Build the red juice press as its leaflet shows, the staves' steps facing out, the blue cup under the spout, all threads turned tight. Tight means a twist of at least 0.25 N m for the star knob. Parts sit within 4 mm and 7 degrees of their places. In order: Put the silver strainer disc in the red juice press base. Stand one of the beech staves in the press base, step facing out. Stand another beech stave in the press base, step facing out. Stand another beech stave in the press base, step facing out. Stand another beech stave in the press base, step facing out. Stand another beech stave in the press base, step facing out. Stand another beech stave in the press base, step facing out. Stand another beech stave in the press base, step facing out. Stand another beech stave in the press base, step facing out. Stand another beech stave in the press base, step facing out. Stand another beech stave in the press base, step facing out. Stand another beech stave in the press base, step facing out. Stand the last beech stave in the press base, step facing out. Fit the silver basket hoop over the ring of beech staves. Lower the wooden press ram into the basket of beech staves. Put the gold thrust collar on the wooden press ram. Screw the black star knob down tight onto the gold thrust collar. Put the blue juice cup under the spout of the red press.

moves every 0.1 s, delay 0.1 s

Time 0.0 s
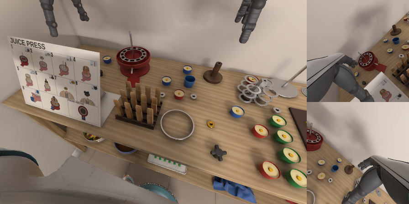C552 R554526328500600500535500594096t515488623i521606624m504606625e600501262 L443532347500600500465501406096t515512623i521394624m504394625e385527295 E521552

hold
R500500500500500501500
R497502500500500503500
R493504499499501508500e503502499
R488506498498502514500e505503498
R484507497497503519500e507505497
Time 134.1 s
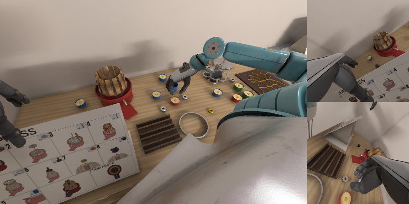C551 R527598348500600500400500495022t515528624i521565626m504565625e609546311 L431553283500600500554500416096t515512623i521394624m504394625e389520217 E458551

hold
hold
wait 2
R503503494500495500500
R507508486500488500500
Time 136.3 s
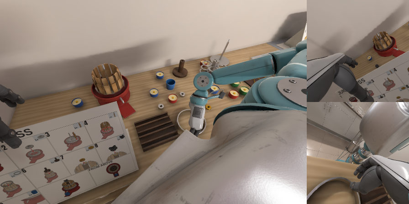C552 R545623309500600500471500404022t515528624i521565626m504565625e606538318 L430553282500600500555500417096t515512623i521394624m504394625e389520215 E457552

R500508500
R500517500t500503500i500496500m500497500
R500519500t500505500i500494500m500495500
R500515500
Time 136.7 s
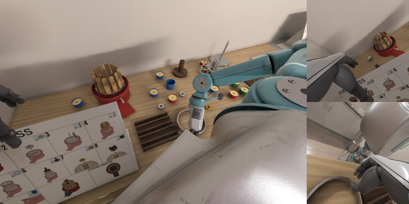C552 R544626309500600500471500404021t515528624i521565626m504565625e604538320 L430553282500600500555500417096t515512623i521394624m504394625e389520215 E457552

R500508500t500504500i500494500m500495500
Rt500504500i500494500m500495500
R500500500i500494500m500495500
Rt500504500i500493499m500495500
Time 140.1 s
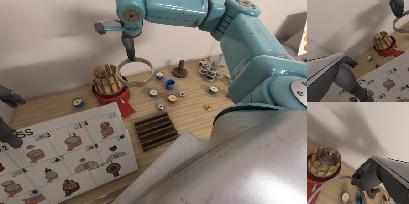C552 R476566365499600497487503599000t515538624i521551625m504553625e553529347 L430553282500600500555500417096t515512623i521394624m504394625e389520215 E457552

R464504530501535499500
R470504526501529499500
R473508524500526499500
R477520520500522499500
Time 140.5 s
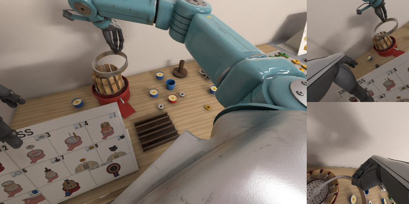C552 R460566378498600498538503592000t515538624i521551625m504553625e523528343 L430553282500600500555500417096t515512623i521394624m504394625e389520215 E457552

R483529514501516500500
R493526508501509500500
R499517503
R501508501
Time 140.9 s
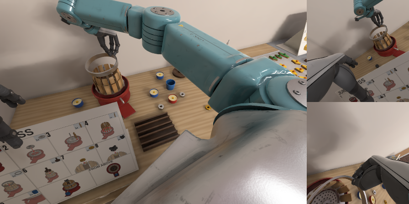C552 R452575384498600498559503581000t515538624i521551625m504553625e506532335 L430553282500600500555500417096t515512623i521394624m504394625e389520215 E457552

R500503500
hold
hold
hold
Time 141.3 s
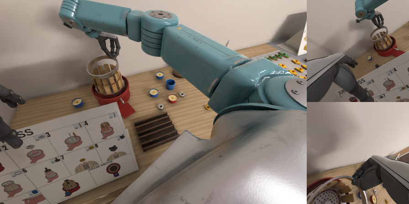C552 R452578384498600499560502580000t515538624i521551625m504553625e505533335 L430553282500600500555500417096t515512623i521394624m504394625e389520215 E457552

R501502500500503500500
R502503500501506499500
R501503500501507499500
R501504500501507499500
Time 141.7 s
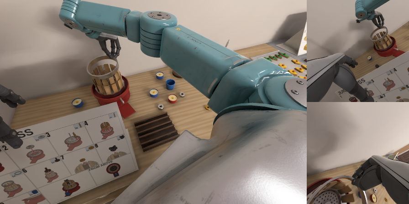C552 R453578385499600499563501578000t515538624i521551625m504553625e504533335 L430553282500600500555500417096t515512623i521394624m504394625e389520215 E457552

R501509500501505499500
R501513501
R501515502
R502516502
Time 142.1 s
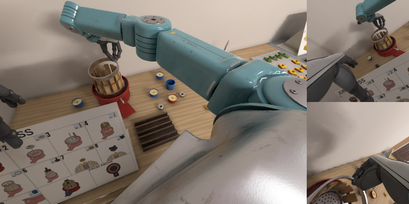C552 R453582385500600501568499573000t515538624i521551625m504553625e501535333 L430553282500600500555500417096t515512623i521394624m504394625e389520215 E457552

R501516501
R500514501
R500512500
R500510499
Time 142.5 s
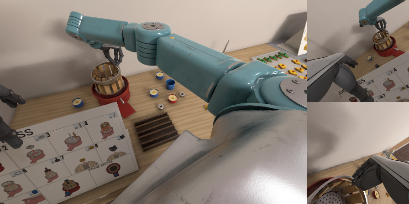C552 R454589385500600501568499573000t515538624i521551625m504553625e501539333 L430553282500600500555500417096t515512623i521394624m504394625e389520215 E457552

R499509499e501501500
R499508499
R499505499
R499502499
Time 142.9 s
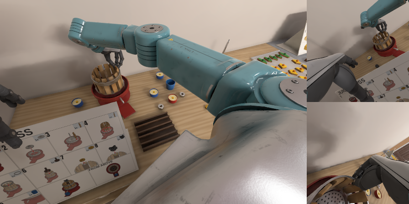C552 R453592385500600501568499573000t515538624i521551625m504553625e501540332 L430553282500600500555500417096t515512623i521394624m504394625e389520215 E457552

hold
hold
hold
Rt503516494i499490496m500496498
R501499501t501500500i500499500m500499500
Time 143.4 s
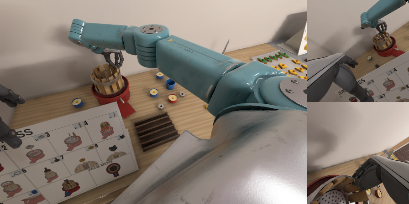C552 R453593385500600501568500573000t515538624i521551625m504553625e501540332 L430553282500600500555500417096t515512623i521394624m504394625e389520215 E457552

Rt500499500i500501500m500501500
Rt500498500i500501500m500501500
R500499500t500499499i500502499m500502499
R500497500t500498500i500503500m500503500
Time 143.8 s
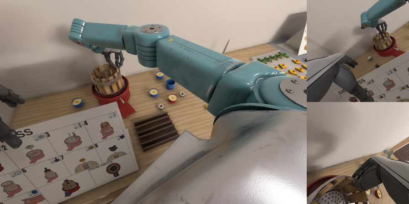C552 R453593385500600501568500573002t515536624i521552626m504554625e501540332 L430553282500600500555500417096t515512623i521394624m504394625e389520215 E457552

R500490500t500496500i500507500m500505500
R501480500500499500500
R503464501500496500500t500492500i500510500m500508500
R509453504500493500500t501488500i500513500m500512500
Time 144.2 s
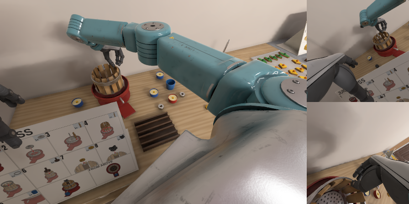C552 R453590385500600501568499573009t515533624i521557625m504558625e502538333 L430553282500600500555500417096t515512623i521394624m504394625e389520215 E457552

R529465512500489500500t501485500i500516500m500516500
R549486521499485500500t500490500e567492530
R561498526499484500500e577497526
R563501526499484500500e575500517
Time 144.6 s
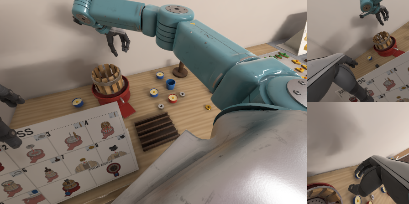C552 R465575390500600501555499583040t515519624i521574625m504574625e520531342 L430553282500600500555500417096t515512623i521394624m504394625e389520215 E457552

R561500525500484500500e570502509
R561500525500485500500e566502502
R562501525499485500500e562502496
R562503525499484500500e559503491
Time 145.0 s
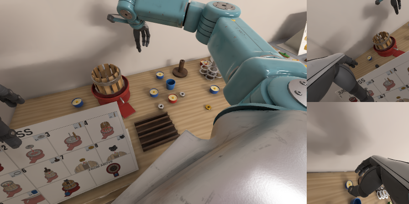C552 R491574401499600501534499594044t515517624i521576625m504576625e550531347 L430553282500600500555500417096t515512623i521394624m504394625e389520215 E457552

R561507525500484500500e554505487
R559514525500484499500e547507485
R556523524500484499500e540507484
R554531523500484500500
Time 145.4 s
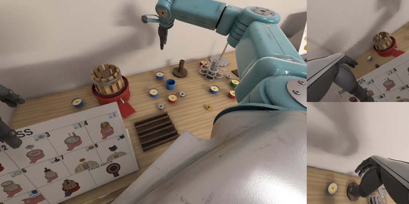C552 R517578412500600500511500599044t515517624i521576625m504576625e573533342 L430553282500600500555500417096t515512623i521394624m504394625e389520215 E457552

R551536521500484500500
R547539519500484500500
R540537517501486500500
R532531514501489500500
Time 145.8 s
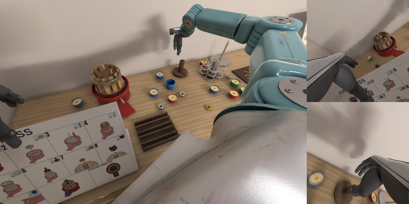C552 R538593421500600499488501599044t515517624i521576625m504576625e583537337 L430553282500600500555500417096t515512623i521394624m504394625e389520215 E457552

R520523508
R508516503500497500500
R501509501
hold
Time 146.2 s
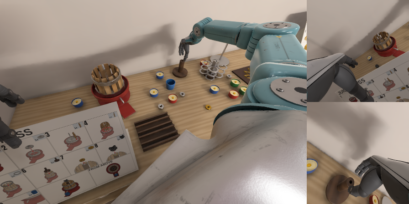C552 R548603424500600500477500597044t515517624i521576625m504576625e584540337 L430553282500600500555500417096t515512623i521394624m504394625e389520215 E457552

R500501500
hold
hold
hold
R500510500
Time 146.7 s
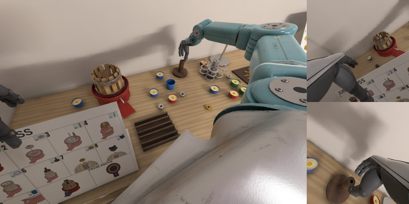C552 R548604425500600500477500597044t515517624i521576625m504576625e583540337 L430553282500600500555500417096t515512623i521394624m504394625e389520215 E457552

R500520500t500503500i500497500m500498500
R500522500t500505500i500495500m500495500
R499518500i500495500
R499510500t500504500i500495500m500496500
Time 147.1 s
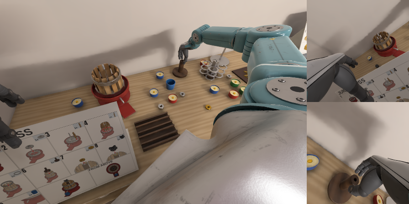C552 R548610425500600500477500597040t515519624i521574625m504574625e582542338 L430553282500600500555500417096t515512623i521394624m504394625e389520215 E457552

Rt500503500i500495500m500496500
Rt500503500i500495500m500496500
Rt500503500i500495500m500496500
R500500500t500503500i500499500m500496500
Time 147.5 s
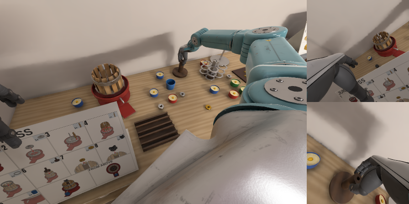C552 R548613425500600500477500597030t515523624i521568626m504569625e581543338 L430553282500600500555500417096t515512623i521394624m504394625e389520215 E457552

Rt500504500i500501500m500496500
Rt500499500i500498500m500501500
Rt501509498i499492498m500498499
Rt501516496i499487497m500495498
R500495500t501511498i499492498m500496499
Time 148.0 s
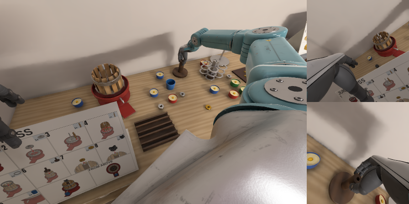C552 R548613425500600500477500597027t515525624i521567626m504567625e581543338 L430553282500600500555500417096t515512623i521394624m504394625e389520215 E457552

R500487500t501512497i500491498m500495499
R497472499t501513496i500492497m501494498
R491456495t501516495i500491497m501493497
R482446491t501518495i499489497m501492497
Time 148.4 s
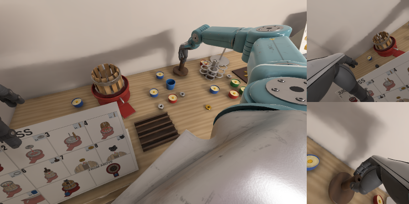C552 R548609424500600500477500597022t515528624i521562625m504566625e583541337 L430553282500600500555500417096t515512623i521394624m504394625e389520215 E457552

R473445486t502521494i499488496m500491497
R468446484t502523492i499487495
R466445483e496487503
R465446482m501490496e491485506
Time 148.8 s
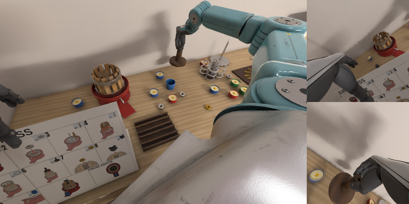C552 R537585419500600500477500597020t515528624i521562625m504566625e585536336 L430553282500600500555500417096t515512623i521394624m504394625e389520215 E457552

R464447482
R461452481
R456458478
R451466475
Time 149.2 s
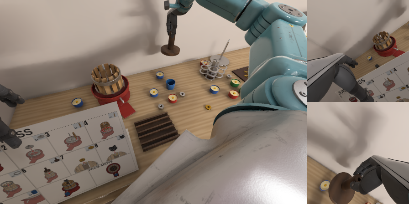C552 R522562411500600500477500597020t516529624i521562625m504566625e580530339 L430553282500600500555500417096t515512623i521394624m504394625e389520215 E457552

R446475473
R443485471
R442493471e464491510
R442498470e461491509
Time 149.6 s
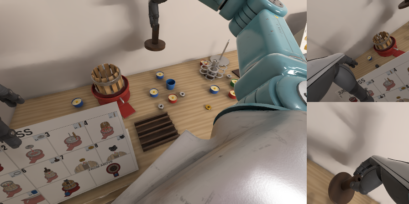C552 R500551400500600500477500597020t516529624i521562625m504566625e567526344 L430553282500600500555500417096t515512623i521394624m504394625e389520215 E457552

R442500470e458492507
R441501470500500500500e454493504
R441500470e451492501
R442499470e449492497
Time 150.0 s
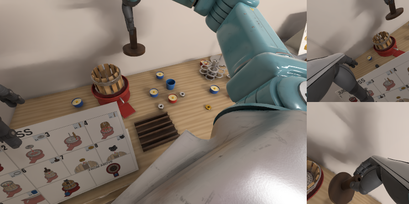C552 R475551387500600500477500597020t516529624i521562625m504566625e549523346 L430553282500600500555500417096t515512623i521394624m504394625e389520215 E457552

R442499470e448493493
R447501473
R455505478
R470509485
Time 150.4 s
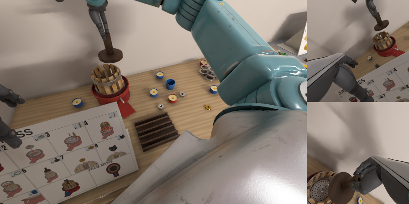C552 R451551375500600500477500597020t516529624i521562625m504566625e528520343 L430553282500600500555500417096t515512623i521394624m504394625e389520215 E457552

R486512492
R496510498
R500505500
hold
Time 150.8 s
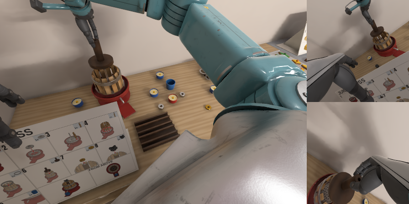C552 R442555371500600500477500597020t516529624i521562625m504566625e520522341 L430553282500600500555500417096t515512623i521394624m504394625e389520215 E457552

R500500500
R500500500
hold
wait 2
R499499500501500499500
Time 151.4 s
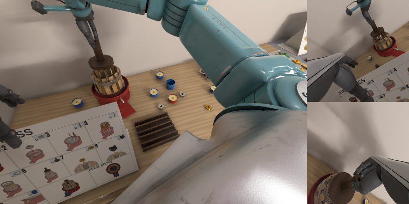C552 R442556371500600500477500597020t516529624i521562625m504566625e520522342 L430553282500600500555500417096t515512623i521394624m504394625e389520215 E457552

R497499499503500497500
R497501499503500497500
R498503499
R499505500
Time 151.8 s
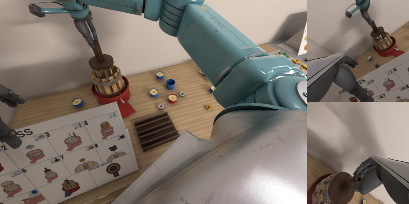C552 R442557370503600503477498597020t516529624i521562625m504566625e518522341 L430553282500600500555500417096t515512623i521394624m504394625e389520215 E457552

R500506500
R500506500
R500505500
R500503500
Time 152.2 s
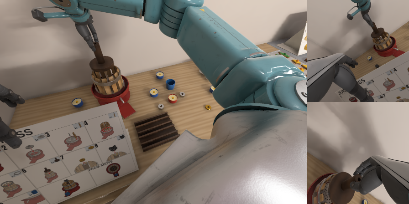C552 R441559371503600503477498597020t516529624i521562625m504566625e518523341 L430553282500600500555500417096t515512623i521394624m504394625e389520215 E457552

Rt501522492i499488496m500489495
hold
hold
R500507499
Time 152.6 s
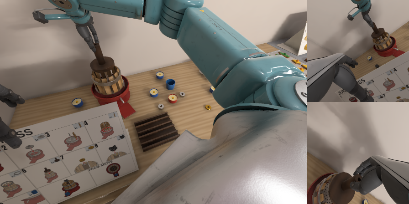C552 R441560371503600503477498597020t515529624i521562625m504566625e518524341 L430553282500600500555500417096t515512623i521394624m504394625e389520215 E457552

R500516500
R500529500e501510502
R500538500
R501541500
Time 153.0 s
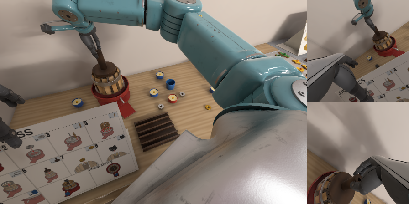C552 R441567370503600503477498597020t516529624i521562625m504566625e519527342 L430553282500600500555500417096t515512623i521394624m504394625e389520215 E457552

R501539500
R500532500
R500526500
R500517500
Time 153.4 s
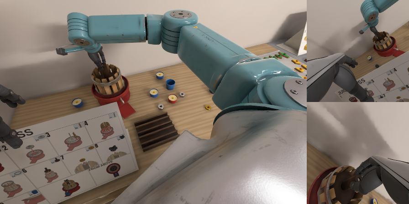C552 R441583370503600503477498597020t516529624i521562625m504566625e519535342 L430553282500600500555500417096t515512623i521394624m504394625e389520215 E457552

R500510500
hold
R500501500
hold
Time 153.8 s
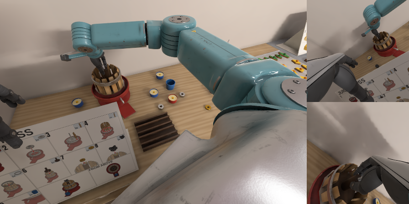C552 R441589371503600503477498597020t516529624i521562625m504566625e519538342 L430553282500600500555500417096t515512623i521394624m504394625e389520215 E457552

hold
Rt500511497i499494498m500494498
Rt500501500i500499500m500499500
Rt500499500i500501500m500501500
Rt500499500i500502500m500502500
R500498500t500499500i500502500m500502500
R500495500t500498500i500503500m500503500
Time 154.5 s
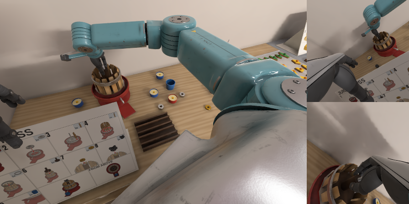C552 R441589371503600503477498597024t515526624i521563625m503567625e519538342 L430553282500600500555500417096t515512623i521394624m504394625e389520215 E457552

R500486499t500492500i500510500m500508500
R500476499t500492500i500511500e500485501
R500472500
R500475500m501502500
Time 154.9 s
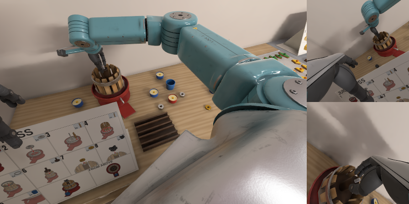C552 R441582370503600503477498597037t515520624i521572625m503574625e519534342 L430553282500600500555500417096t515512623i521394624m504394625e389520215 E457552

R500484500
hold
hold
hold
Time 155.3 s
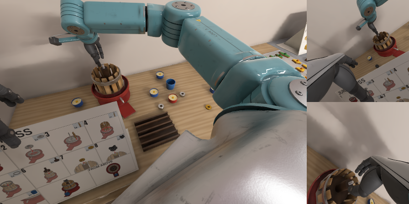C552 R442575370503600503477498597043t515518624i521576625m504576625e520530342 L430552282500600500555500417096t515512623i521394624m504394625e389520215 E457552

hold
R500500500i500501500
Rt500496501i499505501m500496498
Rt500488502i498514502m500483488
Rt500478501i496522501m501470469
Rt500476498i495521498m502472460
